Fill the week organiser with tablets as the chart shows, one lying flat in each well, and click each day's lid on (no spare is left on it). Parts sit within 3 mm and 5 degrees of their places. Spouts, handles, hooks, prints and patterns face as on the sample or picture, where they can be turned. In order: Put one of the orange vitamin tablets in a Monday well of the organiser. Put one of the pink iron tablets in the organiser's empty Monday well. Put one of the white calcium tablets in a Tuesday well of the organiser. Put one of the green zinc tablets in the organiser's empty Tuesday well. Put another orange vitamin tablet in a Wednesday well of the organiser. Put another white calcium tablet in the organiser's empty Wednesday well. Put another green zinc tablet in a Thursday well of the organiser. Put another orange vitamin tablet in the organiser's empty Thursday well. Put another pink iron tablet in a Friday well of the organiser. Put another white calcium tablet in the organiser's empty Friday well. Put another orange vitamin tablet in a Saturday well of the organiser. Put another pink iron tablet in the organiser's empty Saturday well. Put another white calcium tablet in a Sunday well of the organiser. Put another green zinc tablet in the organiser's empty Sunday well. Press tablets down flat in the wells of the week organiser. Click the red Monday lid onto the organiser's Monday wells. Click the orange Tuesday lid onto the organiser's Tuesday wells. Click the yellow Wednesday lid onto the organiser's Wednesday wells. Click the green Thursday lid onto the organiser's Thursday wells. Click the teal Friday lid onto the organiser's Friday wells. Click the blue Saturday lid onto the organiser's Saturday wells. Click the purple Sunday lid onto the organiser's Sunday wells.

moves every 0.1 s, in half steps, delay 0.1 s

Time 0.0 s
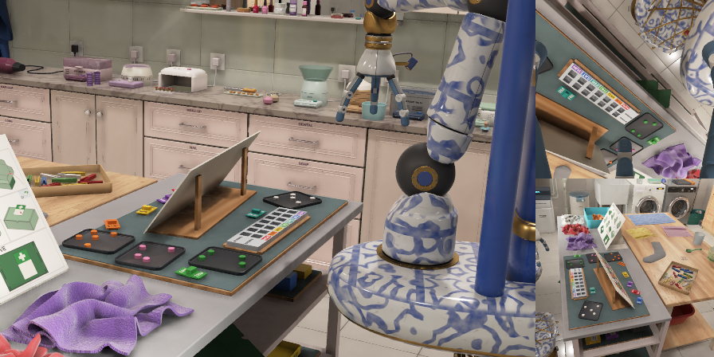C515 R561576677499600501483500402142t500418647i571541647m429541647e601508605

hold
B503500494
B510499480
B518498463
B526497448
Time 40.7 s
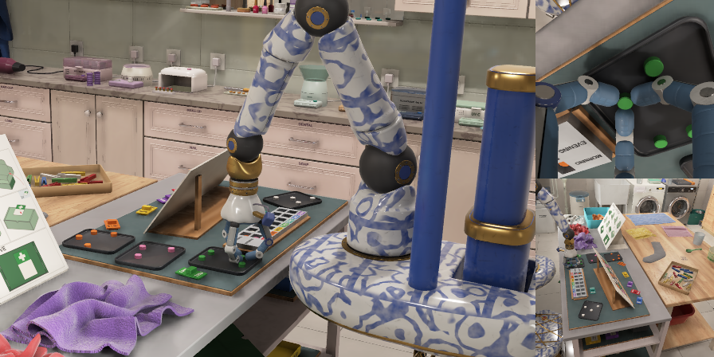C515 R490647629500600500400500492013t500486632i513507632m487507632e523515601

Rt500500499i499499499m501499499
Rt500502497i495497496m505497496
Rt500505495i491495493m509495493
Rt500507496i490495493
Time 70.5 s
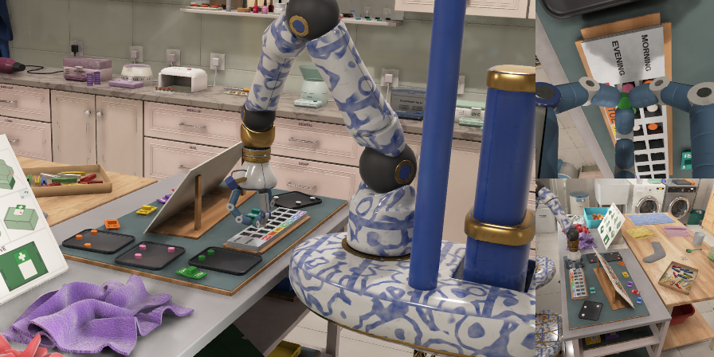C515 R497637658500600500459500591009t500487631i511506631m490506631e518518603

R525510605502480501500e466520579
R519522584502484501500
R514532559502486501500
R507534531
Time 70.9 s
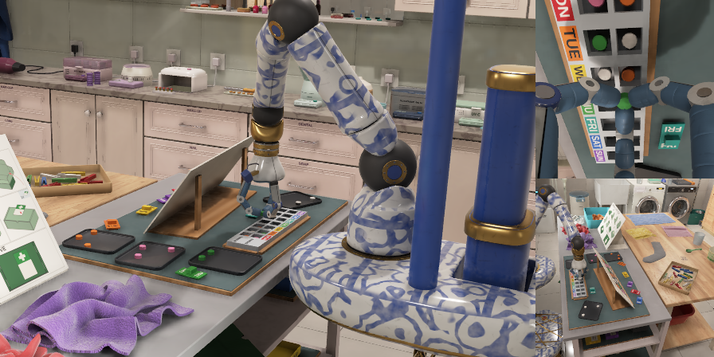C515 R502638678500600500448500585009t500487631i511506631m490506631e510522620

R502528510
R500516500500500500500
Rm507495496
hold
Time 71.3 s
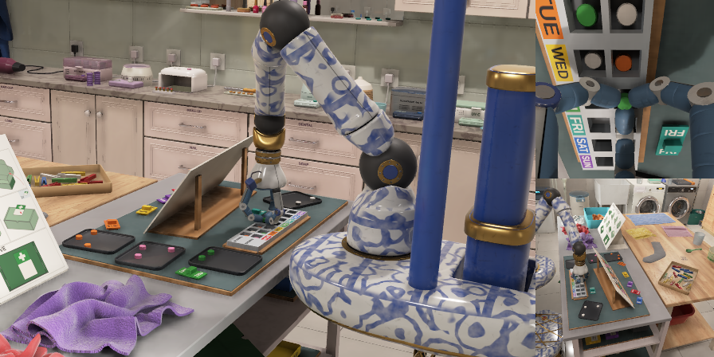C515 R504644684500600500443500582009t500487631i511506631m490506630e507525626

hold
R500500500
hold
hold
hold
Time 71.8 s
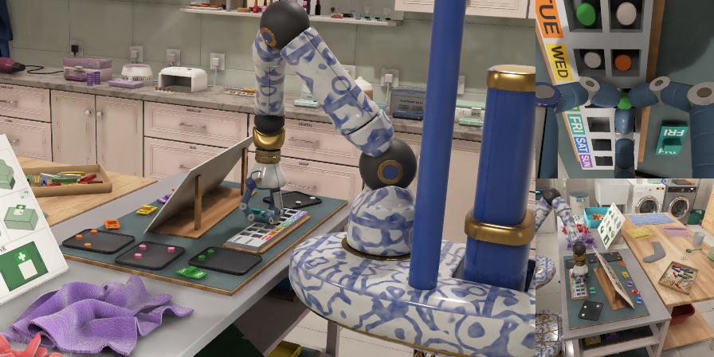C515 R504644684500600500443500582009t500487631i511506631m490506631e508525626

R500500500
hold
hold
hold
R500500500
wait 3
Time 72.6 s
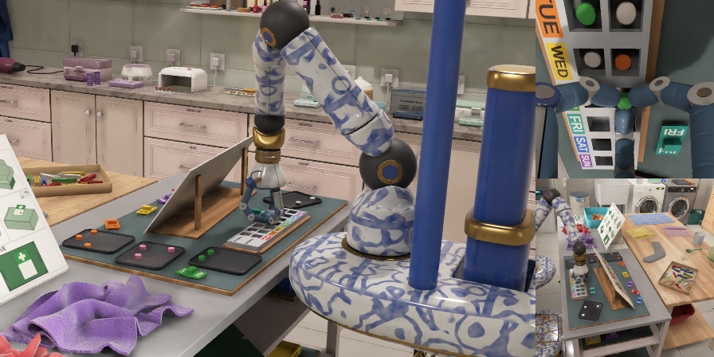C515 R504644684500600500443500582009t500487631i511506631m490505631e508525626

Rt500505497i493496495m506496496
Rt500502499i497498499m502498499
Rt500499500i501500500m499500500
Rt500499500i501501500m499501500
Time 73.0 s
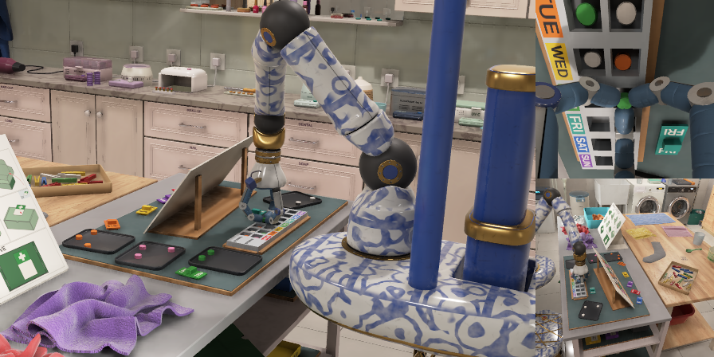C515 R504644684500600500443500582009t500487631i511506631m490505631e508525626

Rt500498500i502501500m499501500
Rt500498500m498501500
Rt500496500i504502500m496502500
Rt500496500m496502500
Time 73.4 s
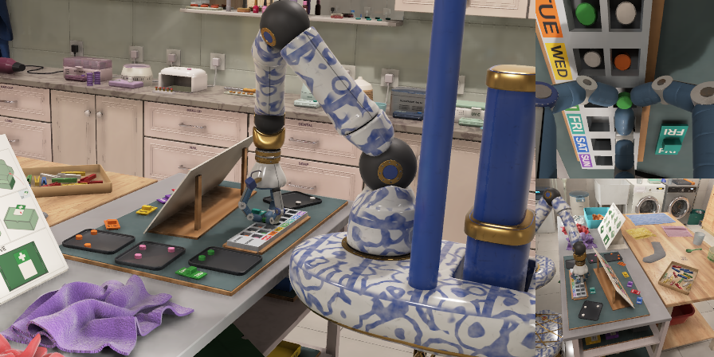C515 R504644684500600500443500582013t500484632i513507631m488506631e508525626

Rt500496500m497502500
Rt500497500i501501500m498502500
Rt500499500m499501500
Rt500501500
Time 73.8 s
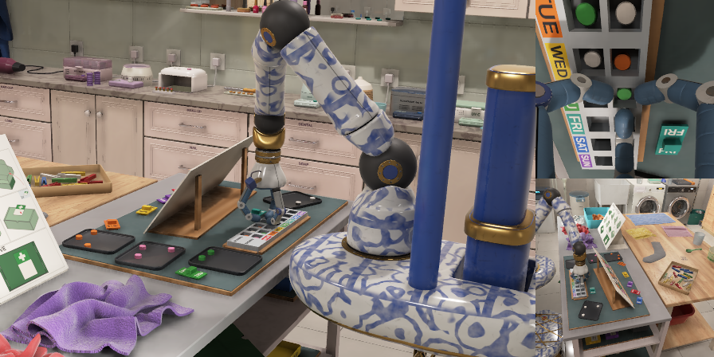C515 R504644684500600500443500582022t500480631i516509631m484509631e508525626

Rm500499500
hold
R500498500t500501500
R497490494
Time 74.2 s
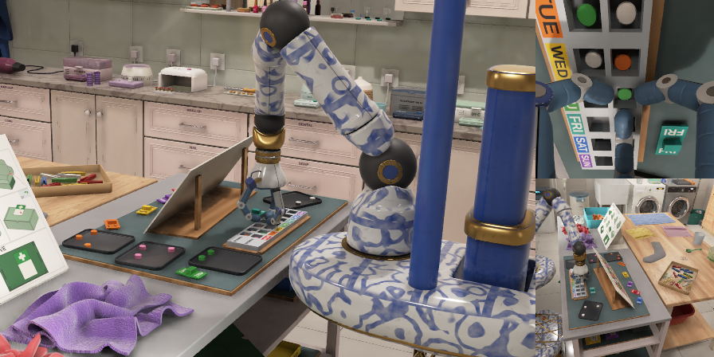C515 R504644684500600500443500582021t500481631i516509631m484508631e508525626

R491480482500504500500m499501501
R479478453501510498500t500499501i501500501
R465480423501516498500m499502501
R456484407503518499500i501501501m499501501e516486416
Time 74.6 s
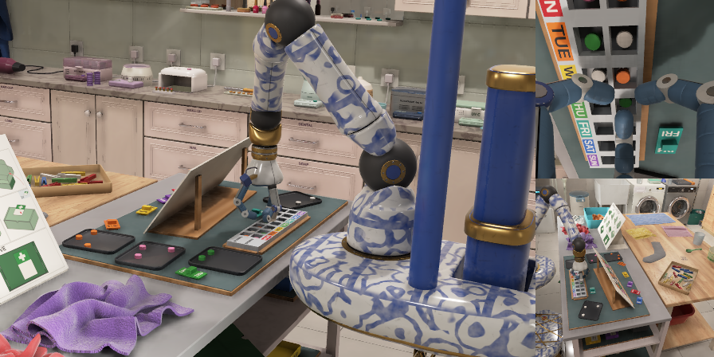C515 R500640677500600500448500585022t500481632i516509632m484509631e510522621

R454488402501520498500e515494413
R449492402501520498500e515500415
R446494404500520500500e514506421
R436494411500520500500
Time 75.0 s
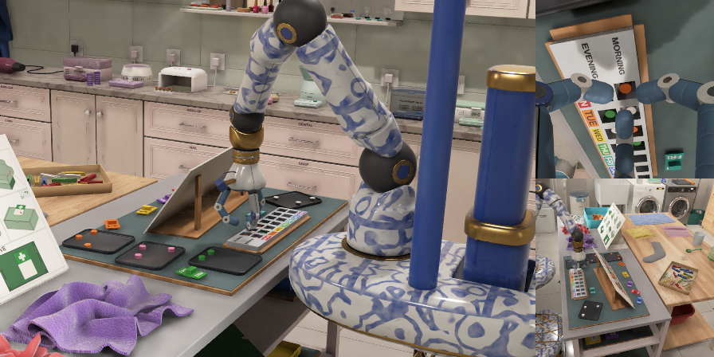C515 R491638659501600502459499591023t500480632i517510632m483510632e513521602

R425494418500520500500
R414496431501520498500
R407498445500520500500
R399500459502520501500
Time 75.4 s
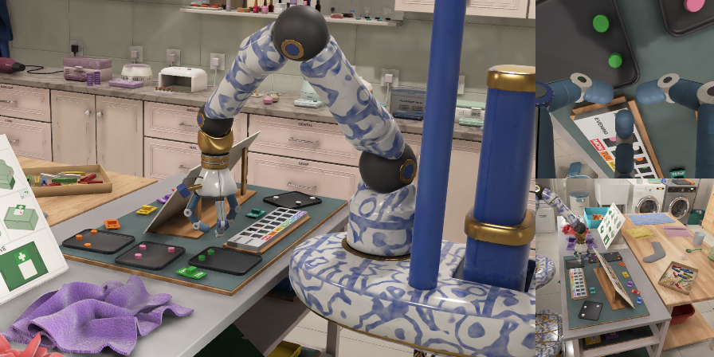C515 R473637640502600503475498597023t500480632i517510632m483510632e513525587

R393500472502520501500e453554473
R388500481502520501500e447560484
R389500488501522503500e446560499
R391500502501522503500e444560516
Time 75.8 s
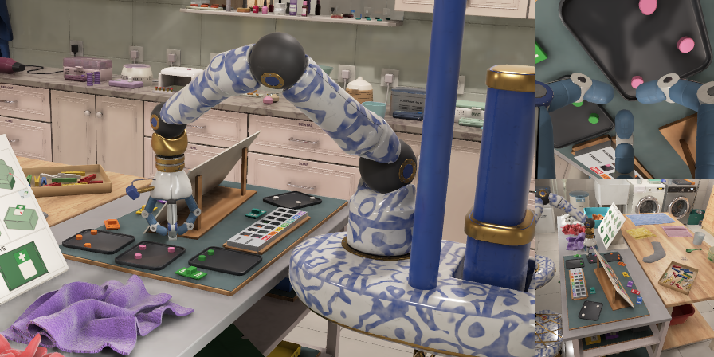C515 R450637633502600504489496599023t500480632i517510632m483510632e503537581

R392500518501520503500e440562534
R396502541501520503500e437562553
R405504561501520503500e439562570
R419504582501520503500e445560584
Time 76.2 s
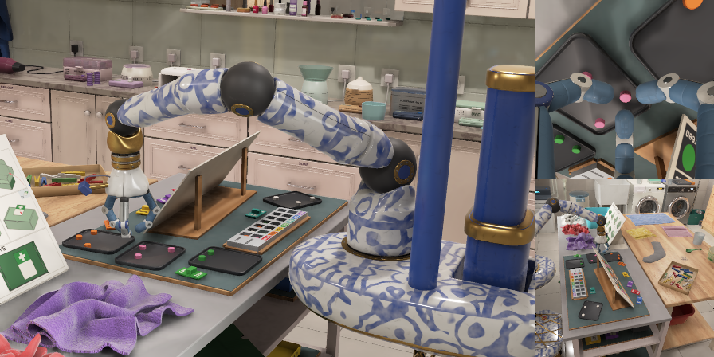C515 R428637637503600505505495600023t500480632i517510632m483510632e491550587

R432504593501520503500
R441506598502520505500
R445510598502520505500
R458518582501516503500
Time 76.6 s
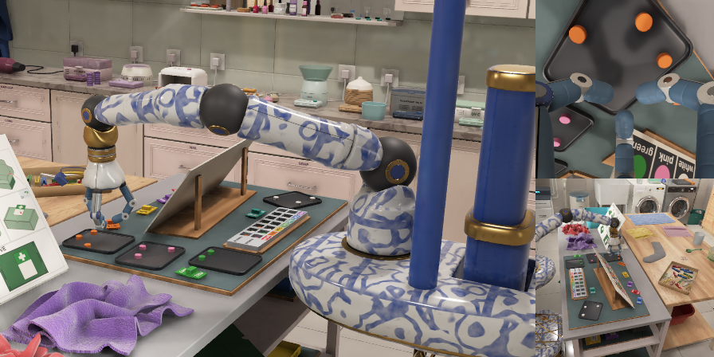C515 R413638655502600506519494598023t500480632i517510632m483510632e481563606

R469526565501512503500
R482528538
R495526518501502503500
R499516506
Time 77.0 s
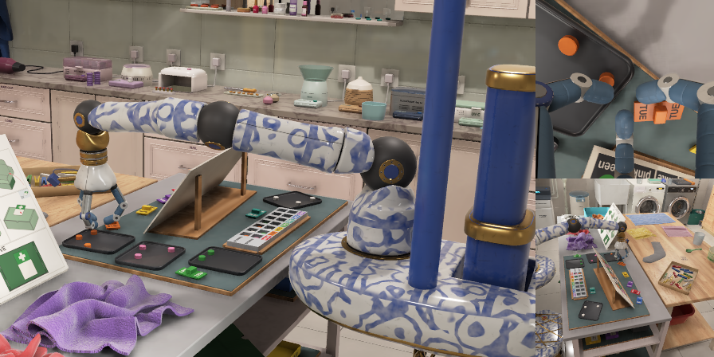C515 R408643665502600506526494596023t500480632i517510632m483510632e478575624

R501506503
hold
Rt500499501
hold
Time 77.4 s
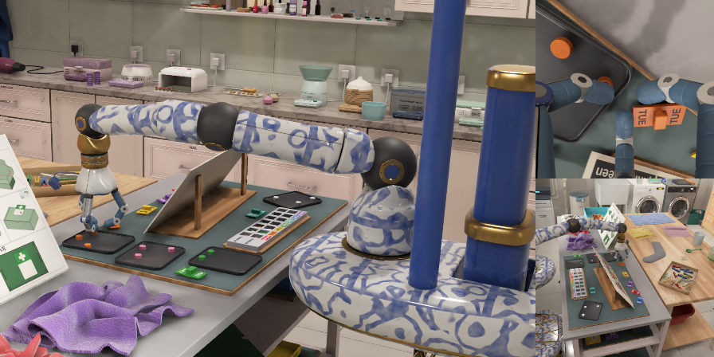C515 R408645666502600506526494596023t500481632i517510632m483510632e478575624

R501502498
R501502494
R505502487
R506502483
R506502485
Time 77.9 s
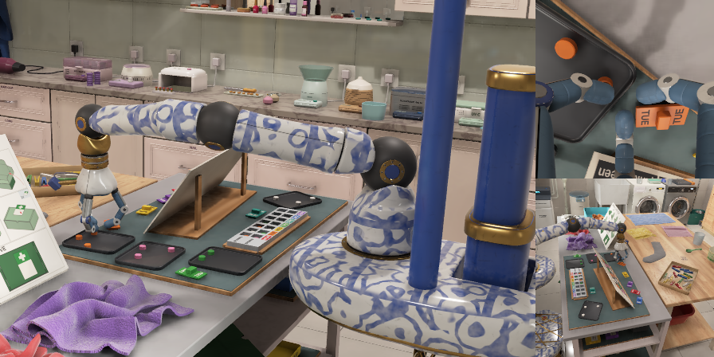C515 R408645665502600506526494596023t500481632i517510632m483510632e478574622

R503502490t500498502
R501496494
R500492496
R497492485495500502500
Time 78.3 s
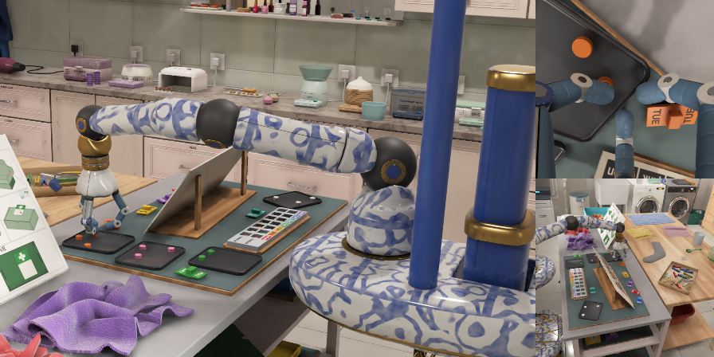C515 R409645662501600506526494596023t500480633i517510632m483510632e478572619

R491494470487500503500
R493502474490500502500t500501499
R498512490
R499516497
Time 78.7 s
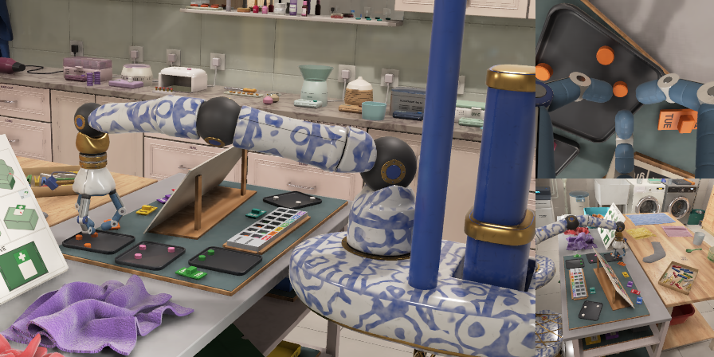C515 R408644658500600500527499596024t500479633i517510632m483510632e478572619

R499518502
R499514502
hold
hold
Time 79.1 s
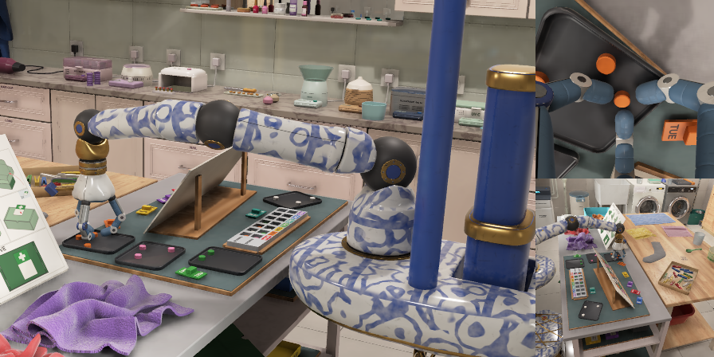C515 R407647658500600500526500596023t500480632i517510632m483510632e478573619

Rt500504501i497498501m504498501
hold
Rt500504500i496498500m504498500
Rt500504500i496497500m505498500
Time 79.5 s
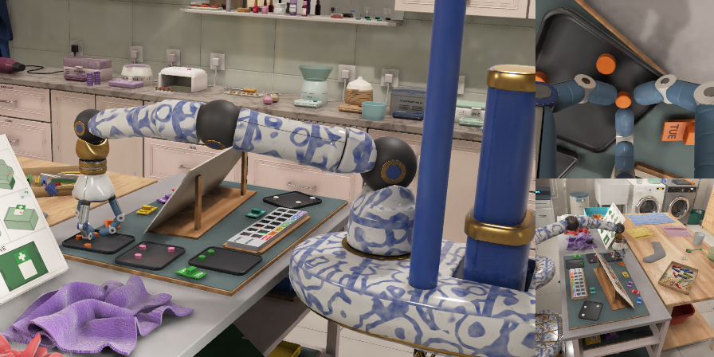C515 R407647658500600500526500596017t500484633i515509632m486508633e478573619

Rt500504500i496497500m504498500
Rt500504500i496498500m504498500
Rt500501499i498498498m503498498
Rt500503497i494496495m506496495
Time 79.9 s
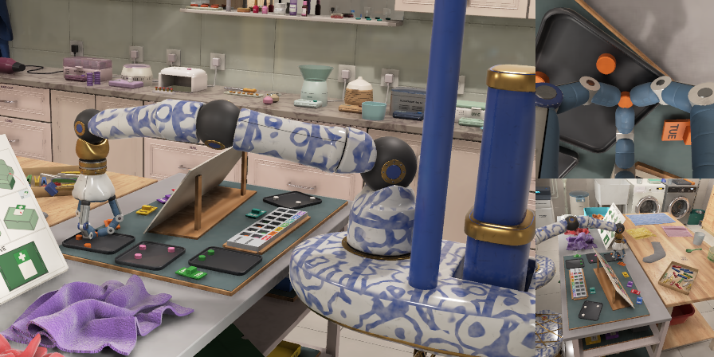C515 R407647658500600500526500596011t500487633i512507633m489507633e478573619

Rt500506495i490494492m510494492
hold
R503494499i491495494
R504478497e503492490
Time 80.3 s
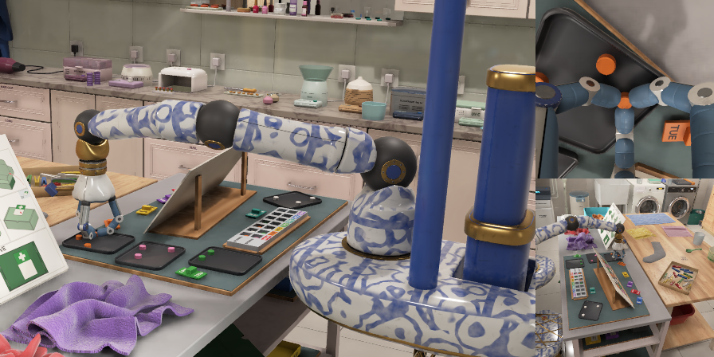C515 R407648658500600500527500596009t500487631i511507631m490506631e478573619

R516464486500496500500
R544462462499488502500
R569468441500482500500
R583480430498480499500
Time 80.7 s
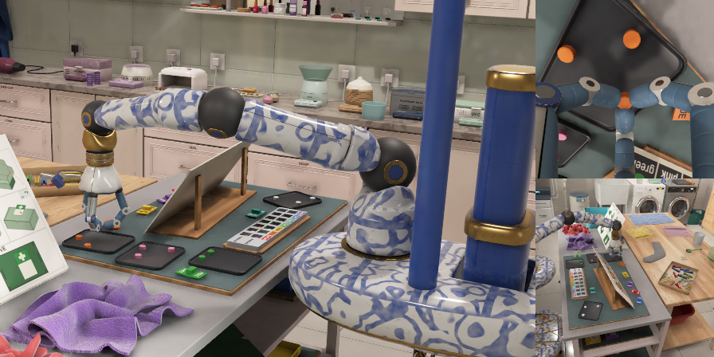C515 R414641652499600500521500598009t500487631i511507631m490506631e480566611

R586488430499480497500e547432409
R589490429499480497500e553440415
R588492431501480498500e558442427
R591494437501478498500e563440438
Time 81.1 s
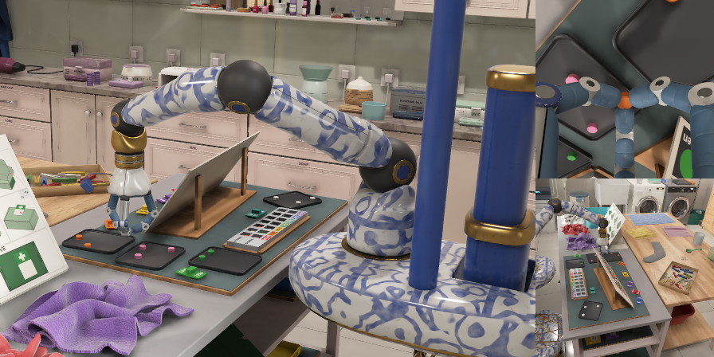C515 R432638638499600500507500600009t500487631i511507631m490506631e490550591

R596494449499478497500e565442453
R602494463499480497500e565442466
R605496484499480497500e562444485
R603498515501478498500e550448508
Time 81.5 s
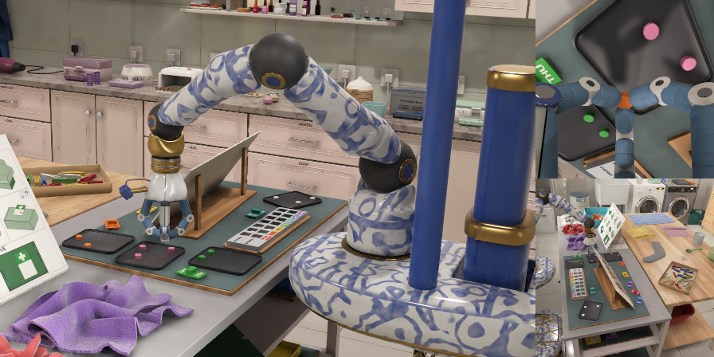C515 R453637628499600500491500600009t500487631i511507631m490506631e504537581

R597502543501478498500e535456527
R590502562499480497500e519462541
R584504573499480497500e510468550
R576504580500480500500e504474558
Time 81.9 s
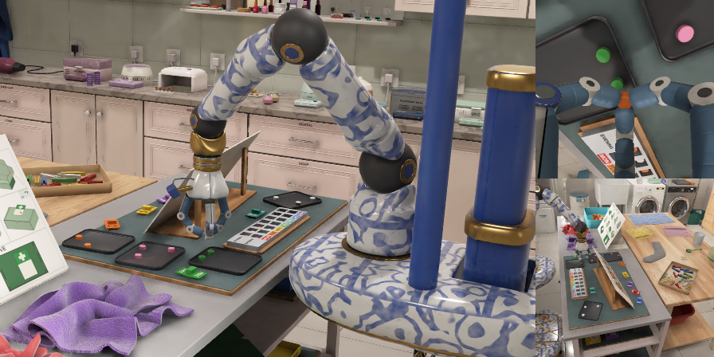C515 R473637638499600500476500597009t500487631i511507631m490506631e512526585

R572504582500480500500
R573504585501480498500
R570506586501480498500
R569506585502480501500
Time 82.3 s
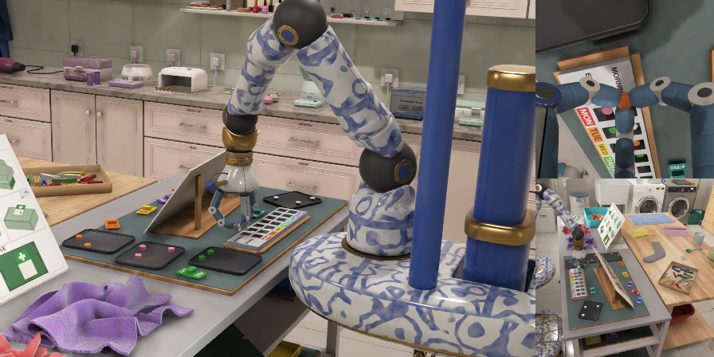C515 R489638656500600499462501592009t500487631i511507631m490506631e513521599

R569506585502480501500e496496568
R568506582502480501500
R559510573501482498500
R550514560501486498500
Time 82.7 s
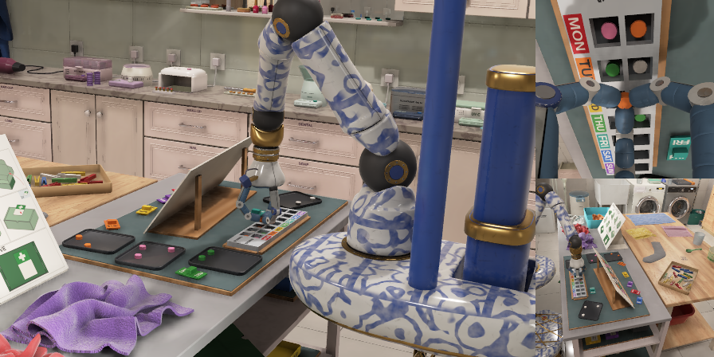C515 R503640673499600500449500586009t500487631i511507631m490506631e513520615

R533520542503490499500
R517522520502494501500
R505518507
R502510501
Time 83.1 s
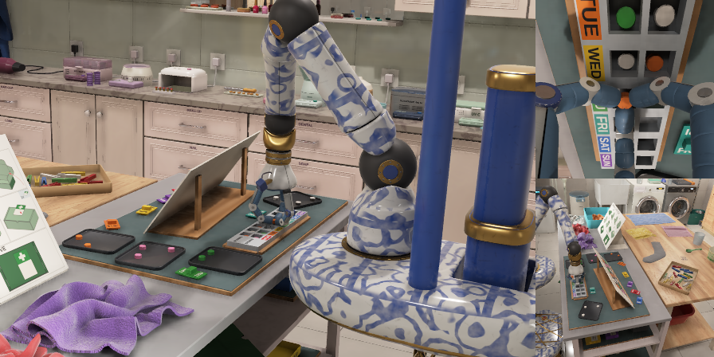C515 R510644681500600500443500582009t500487631i511507631m490506631e512521625

Rm508495495
hold
hold
R500500500
hold
hold
hold
R500500500
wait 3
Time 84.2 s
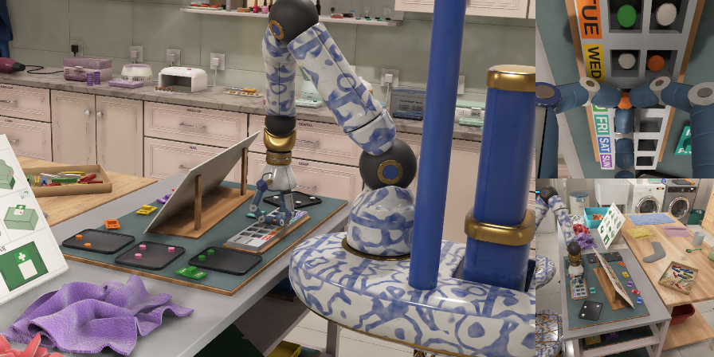C515 R510644681500600500443500582009t500487631i511507631m490506631e512522626

Rt500504497i493496495m506496496
Rt500501499i498498499m502499499
Rt500499500i501500500m499500500
Rt500499500i501501500m499501500
Rt500499500i501501500m498501500
Rt500498500i502502500m498501500
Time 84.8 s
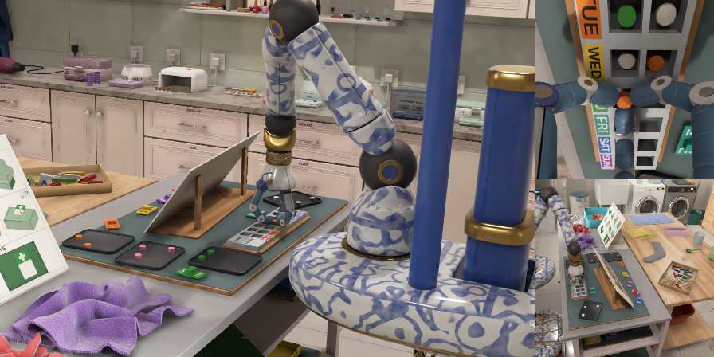C515 R510644681500600500443500582012t500485631i513507631m489506631e512522626

Rt500496500i504502500m496502500
Rt500495500i504503500m496502500
Ri502501500m496502500
hold
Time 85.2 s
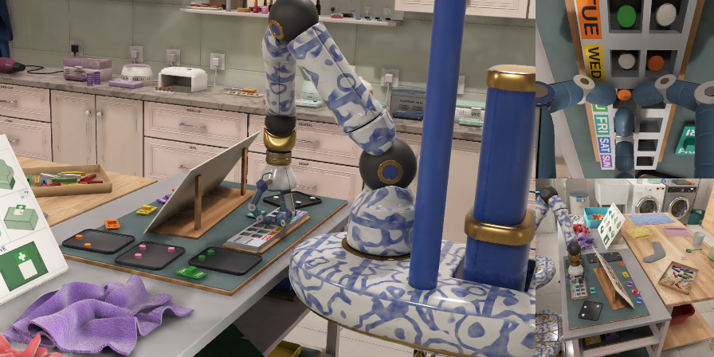C515 R510644681500600500443500582019t500482631i516509631m486508631e512522626

Rm500501501
hold
Rt500501500m501500500
Ri499500500m501500500
R498498499
R496490495t500501500
